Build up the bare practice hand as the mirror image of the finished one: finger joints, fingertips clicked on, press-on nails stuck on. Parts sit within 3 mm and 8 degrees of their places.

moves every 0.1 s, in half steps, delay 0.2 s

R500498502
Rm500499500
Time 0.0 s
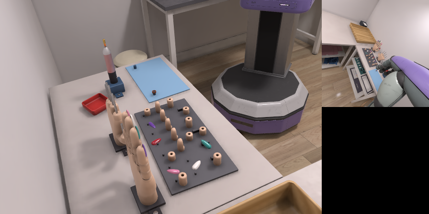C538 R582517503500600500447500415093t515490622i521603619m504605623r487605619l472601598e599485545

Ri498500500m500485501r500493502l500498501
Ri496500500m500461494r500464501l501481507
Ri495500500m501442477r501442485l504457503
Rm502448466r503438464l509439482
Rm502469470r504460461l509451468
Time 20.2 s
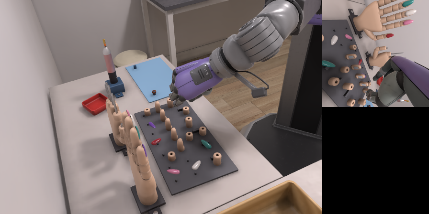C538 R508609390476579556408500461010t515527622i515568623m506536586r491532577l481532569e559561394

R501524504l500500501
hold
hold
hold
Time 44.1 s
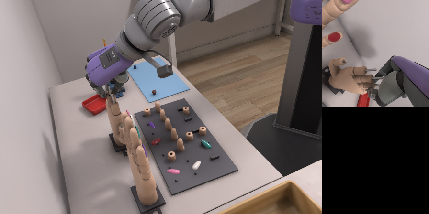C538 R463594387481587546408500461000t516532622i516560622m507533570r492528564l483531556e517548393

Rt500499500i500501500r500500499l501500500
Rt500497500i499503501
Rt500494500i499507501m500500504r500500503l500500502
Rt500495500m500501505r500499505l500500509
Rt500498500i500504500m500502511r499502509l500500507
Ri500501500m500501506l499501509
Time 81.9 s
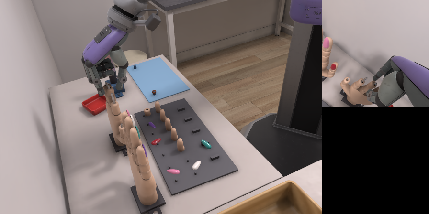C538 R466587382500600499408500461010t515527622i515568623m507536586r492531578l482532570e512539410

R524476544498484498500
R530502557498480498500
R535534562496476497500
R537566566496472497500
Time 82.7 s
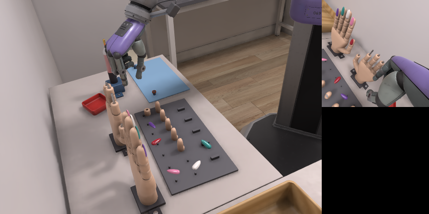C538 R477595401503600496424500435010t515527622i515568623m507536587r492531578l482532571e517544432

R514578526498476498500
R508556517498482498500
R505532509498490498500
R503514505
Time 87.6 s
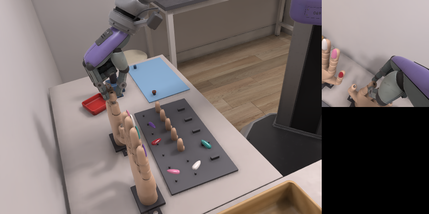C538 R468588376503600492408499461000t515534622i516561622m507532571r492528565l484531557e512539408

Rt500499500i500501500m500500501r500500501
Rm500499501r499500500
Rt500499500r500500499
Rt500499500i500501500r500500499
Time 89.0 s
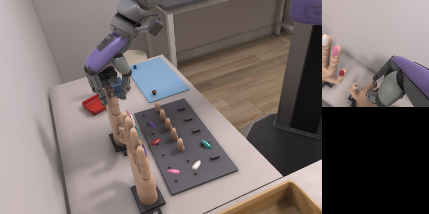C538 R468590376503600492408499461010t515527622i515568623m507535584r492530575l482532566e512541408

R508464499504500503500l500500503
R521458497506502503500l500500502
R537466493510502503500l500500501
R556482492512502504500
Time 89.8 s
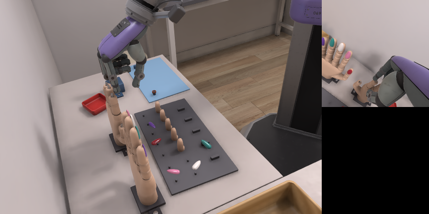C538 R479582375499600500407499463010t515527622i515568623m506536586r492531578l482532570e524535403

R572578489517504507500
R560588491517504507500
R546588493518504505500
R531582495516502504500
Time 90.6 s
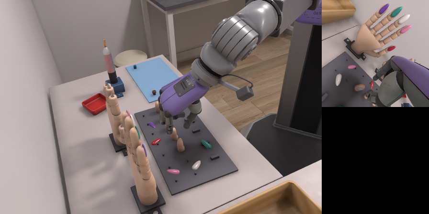C538 R502613371492597522405500468010t515527622i515568623m506536586r492531578l482532570e548561391

hold
hold
hold
hold
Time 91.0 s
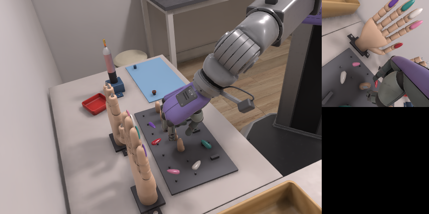C538 R503617371492597525405500469010t515527622i515568623m506536586r492531578l482532570e549564390

hold
R499498504
hold
R500498502
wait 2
R500506500500502500500
R500516500500504502500t500502500i500497500
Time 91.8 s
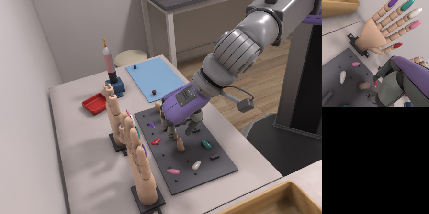C538 R502617371492597525405500469010t515527622i515568623m506536586r492531578l482532570e549564390

R500528500t500503499i500496499
R500534500500502500500t501508498i501491499m500499498r500499497l501500499
R500528500t500502500i500498500m500500501r499500500l500500501
R500518500t500502501m500500501l500500501
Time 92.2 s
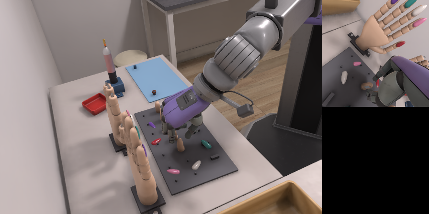C538 R502620371492597525405499470008t515528622i515566623m506536586r492531578l482532570e549567389

Rt500501501i500499500r500500501
R500502502t500503500i501496499
Rt500504500
Rt500504500i501497499
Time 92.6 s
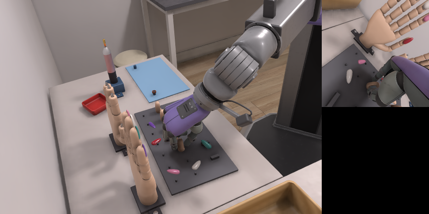C538 R502624371492597525404500471003t515532622i516563622m506536587r491531578l482532570e549571388

Rt500504500i499508501
Rt500502499i499506501r500500499
Rt501508497i500497500m500499497r500499497l501500498
Rt502514494i502486497m500498496r500499496l502499496
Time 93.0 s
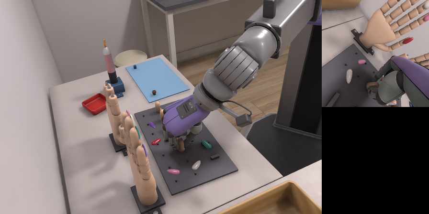C538 R502624371492597525404500471000t515535622i516561622m506536587r492531579l482532571e548571389

Rt501515494i502484496m500498496r500499496
Rt501515494i502484496m501498496r500499496l502499496
Rt501515494m501498496r500499496l501499496
Rt501516494m501498496r500499496l501499496
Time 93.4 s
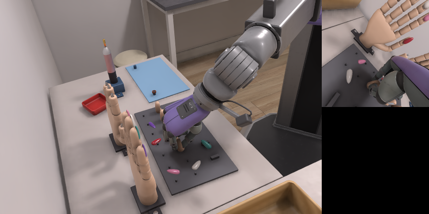C538 R502624371492597525404500471000t516539620i516562622m506535584r492530576l483531567e548571389

Rt502517493i503485495m500499496r500499496l501499496
R500490502t502518493m500499496r500499496l501500496
R500474502m500499496r500499496
R490456500500496500500m500499496r500499496
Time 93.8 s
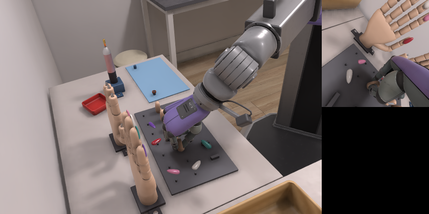C538 R502624371492597525404500471000t516539621i516561622m507533581r492529571l484530562e548571389

R474438500500494500500t501516493i501483495m500499496r500499496l500501498
R454424499500492500500
R436418496500492500500m500499496r500500497
R422420496498492500500m500499496l500500499
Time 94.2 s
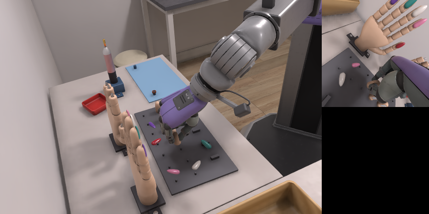C538 R500616371492597525405500469000t516541621i517562622m507533577r492528568l484530559e546564389

R416424495498490500500
R417434498500490500500t502516493i503483495m500500497r500501498
R426446497500492502500
R442466497500494502500
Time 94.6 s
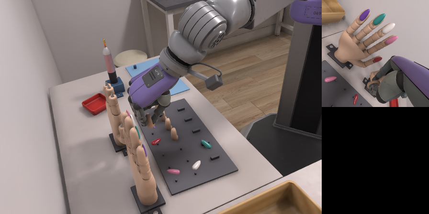C538 R485601370491597524407500463000t515541621i516562622m507532573r492528565l483531557e533551389

R460484500
R478496501500498500500
R492498501
hold
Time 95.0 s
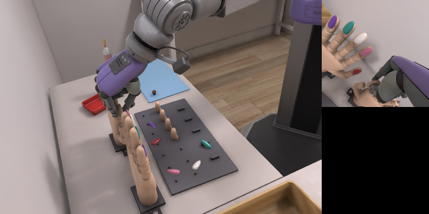C538 R472593369490597524409500459000t516541621i516562622m507532571r492529564l483531556e521544388

hold
hold
hold
R506510501495500509500
R510520501491500517500
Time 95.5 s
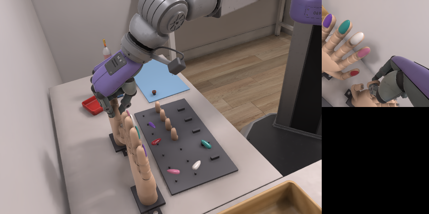C538 R471593369489597524409500458000t516541621i516562622m507532571r492529564l483531556e519544388

R510524503492500515500
R504520503
R500518502
R500514500
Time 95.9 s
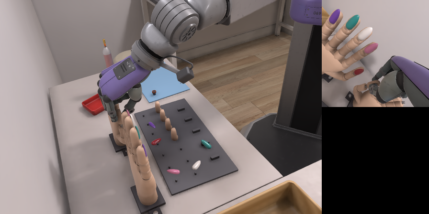C538 R472597369481596519410491458000t516541621i516562622m507532571r492529564l483531556e524549390

R500518502
R500522502
R498522502t504515494m500500499r499500498
R498522502
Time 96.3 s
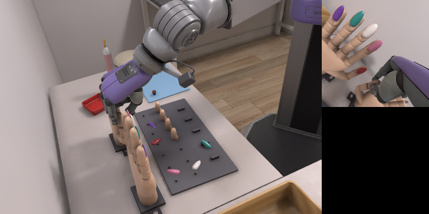C538 R472599368481596519410490458000t514542620i516563622m507532571r492529564l483531556e524552390

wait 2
R495522503
R495524503
hold
R495526503
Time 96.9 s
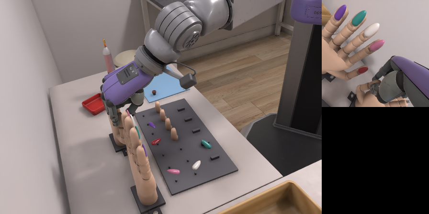C538 R473599368480596519410490458000t513542620i516563622m507532570r492528564l483531556e525553390

hold
hold
R495526503
R495528503
R495530503
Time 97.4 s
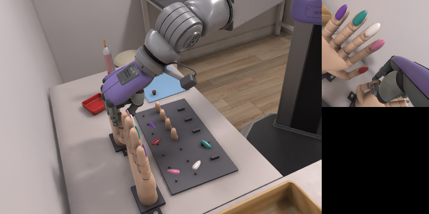C538 R473599368480596519410490458000t513542620i516563622m507532570r492528564l483531556e525553390

hold
R495526505
hold
hold
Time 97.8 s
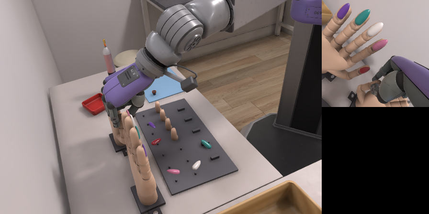C538 R473600368480596520410490458000t512542620i516563622m507532570r492528564l483531556e525554389

R495512505
R495502505
R495496505
R495492505t503511496i502486497
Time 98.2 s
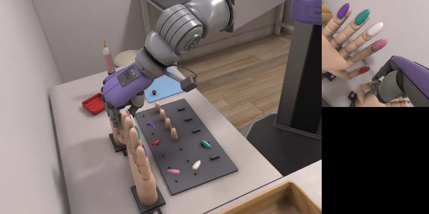C538 R473600368480596520410490458000t513542620i516563622m507532570r492528564l483531555e525553389

R497494504498500498500t500504498i500496499r500500499l500500501
Rt499501499i500501500r500500499l501500500
R499496504t499501499i500502500r499500500l501500500
Rt499501499i500502500r499500500
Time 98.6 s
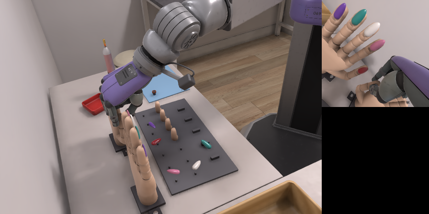C538 R472599368481596520410491458000t514540621i516562622m507532570r492528564l483531556e524552390

Rt499501499i499502500r499500500
Rt499499499i499504500r500500499
Rt499497499r500500499
hold
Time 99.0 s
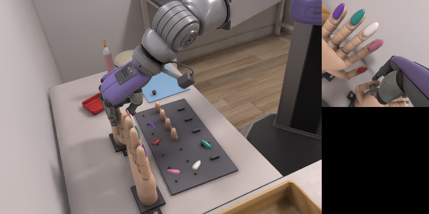C538 R472599369481596520410491458000t513539621i516565622m507532570r492528564l483531555e524552390

Ri501500500
Ri500499500
Ri500498500l500500501
Rt500500501i500497500
Ri500497500
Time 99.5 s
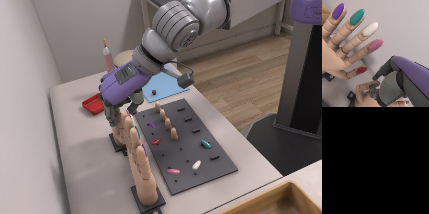C538 R472599369481596520410491458000t512536620i516567623m507532570r492528564l483531555e524552390

Rt500501500
hold
hold
hold
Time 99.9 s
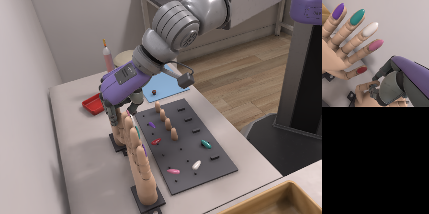C538 R472599369481596520410491458000t512537620i516564623m507532570r492528564l483531555e524552390

hold
Rl501500500
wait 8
Rl501500501
hold
hold
hold
hold
Rl501501501
hold
hold
hold
hold
hold
hold
Rl501500501
hold
hold
hold
Rl500499501
hold
hold
Rr500500499
hold
hold
R500484502
R502468502
R507448509496502497500t500499500m500500501r500501500
R514438516495502495500t501493501i499502500m500500503r500501505l500499504
R526440532493502495500t502491501i499503500m500502511l500500507
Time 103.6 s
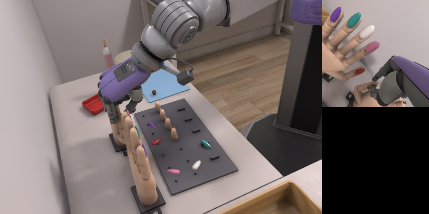C538 R472596369481596519410491458000t512537620i516564623m507532570r492528564l483530556e524549390

R537454548493504495500t502492501m500501508r499502510l500500507
R546472568493504493500t502496501i500502500m500501505l499502510
R551492580493504493500t501498501m500501506r499502506
R549514588491504493500i500501500r500501503l499502506
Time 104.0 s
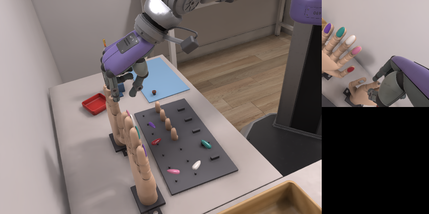C538 R477585374485598515409492460006t514529621i515566623m507533578r492529571l483530561e528539397

R545532592491504493500m499503507r500501502
R535552588491504491500r500500501l500501502
R524566582491504491500
R511578572491504491500
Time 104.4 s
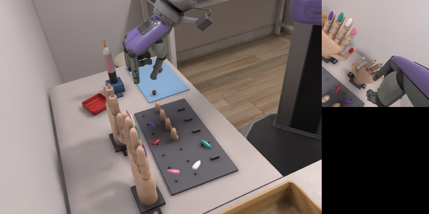C538 R487588391490599510407494463009t515527622i515568623m507535584r491531577l482532569e537541415

R503584563493504493500
R495582544493504493500
R494574529493504495500
R495556518495504495500
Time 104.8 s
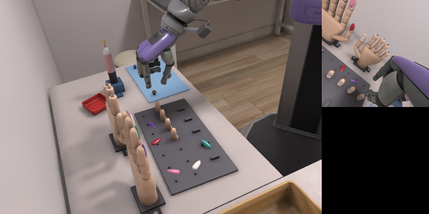C538 R490603406496600504406498466010t515527622i515568623m506536587r491531578l482532570e538553430

R497538508
R500520502
hold
hold
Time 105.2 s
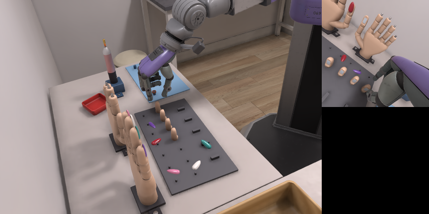C538 R489616410500600500405500468010t515527622i515568623m506536587r491531578l482532570e536563434

hold
R500498500
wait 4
R500508500498504500500
R498518500498506498500t500502500i500498500
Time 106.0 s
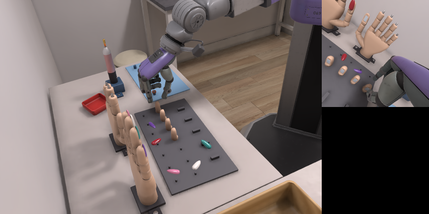C538 R489616410500600500405500468010t515527622i515568623m506536587r491531578l482532570e536563434

R498528500t500504499i500495499m500500499r500500499
R500532500t501509497i501490498m501499497r500499496l501500498
R500528502t500502500i500497500m501500500r500500499l500500501
R500520502t500502501i500502500m500500501
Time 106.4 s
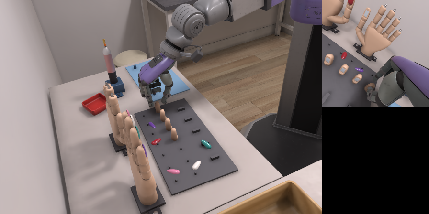C538 R488621410501600499404501471006t515530622i515564622m506536586r491531578l482532570e536566433

Rr500500501
Rt500503501i500499500
R502498500t500505500i501496499
Rt500505500i501495499
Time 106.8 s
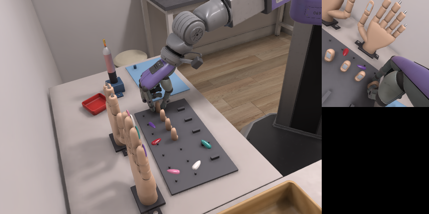C538 R488624410501600499404501471002t515533622i516564622m506536587r491531578l481532570e535570433

Rt500505500
Rt500503499i499504501
Rt501509496i500497499m500499497r500499497l501500498
R500492500t502514493i502488497m500498496r500499496l502499496
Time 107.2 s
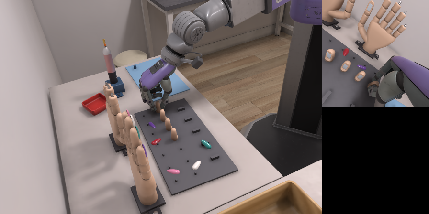C538 R489624410501600499404500471000t515537623i516561622m506536587r491531578l481532570e536570433

R498478500t501515493i502485496m500498496r500499496
R493460495m501498496r500499496l502500496
R481444489500496500500m501498496r500499496l502500496
R466430481500494500500m500498496r500499496l501500496
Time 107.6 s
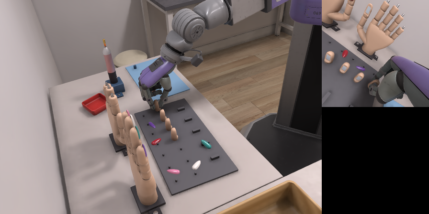C538 R488622410501600499404500471000t516540621i516562622m506535583r491530575l483531566e536568433

R455420473500492502500m500499496r500499496l501499496
R448412468500492502500m500499496r500499496l500499496
R444410467500492500500m500499496r500499496
R440412467500492500500m500499496r500499496l500500497
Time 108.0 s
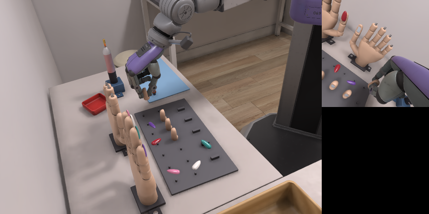C538 R481607405500600500406500467000t515540621i516562622m506534580r492529571l483531561e529557430

R439414465500492502500i502486496m500499496r500500496
R442422467500494502500m500499496r500500496l501501498
R452436471500494500500m500499496
R461458478500496500500m500499496r500500497
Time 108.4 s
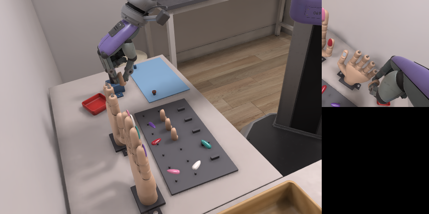C538 R469590398500600500408500461000t515540621i516562622m506533576r492528567l483530557e517543424

R472478484500496502500
R485494492m500500497
R494498497
hold
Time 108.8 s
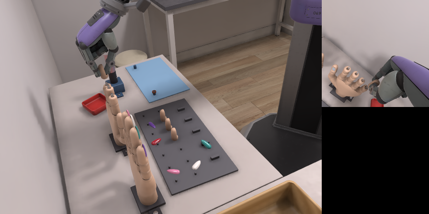C538 R461582393500600500409500459000t515540621i516562622m507532572r492528565l484531556e508535420

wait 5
R504498503
Rt502513495r500501498l500500501
hold
hold
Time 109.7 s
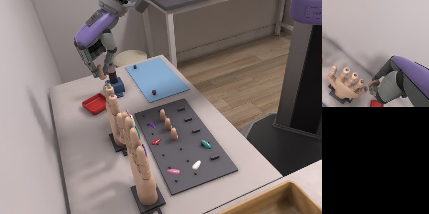C538 R461582393500600500409500459000t515540621i516562622m507532570r492528565l484531556e507535419

R502508500498500500500
R502518500496500501500
R502522500
R502518500498500500500
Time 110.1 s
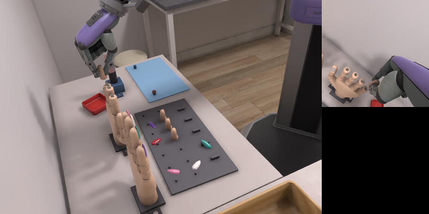C538 R461583393500600500409500459000t515540621i516562622m507532570r492529564l483531556e507535420

R502516500
R500516502
R500520502
R500526502
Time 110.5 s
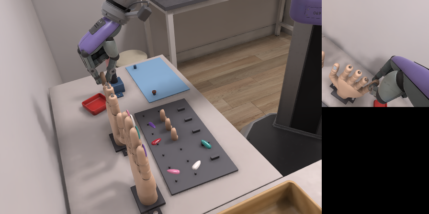C538 R461587393499600498409499459000t515540621i516561622m507532570r492529564l483531556e508539420

R500528502
R500526500t502514494
hold
hold
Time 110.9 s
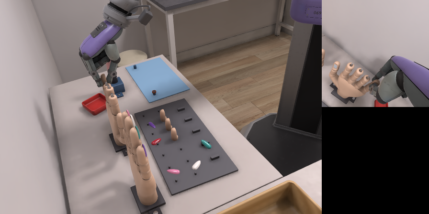C538 R461589393499600498409498459000t515541620i516562622m507532570r492529564l483531556e508541420

hold
R498512500
R496500499
R498494500
R500492500t502510496i502489497
